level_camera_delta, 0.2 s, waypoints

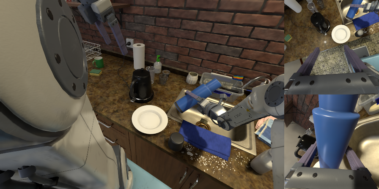R 287 477 541, -27 28 92, 66 75 -3, 73. L -87 138 413, 20 91 36, 69 13 -71, 80. Camera 621, 0 65 76, 100 0 0

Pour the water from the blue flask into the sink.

R483516498492508528490 L534538518498531509500
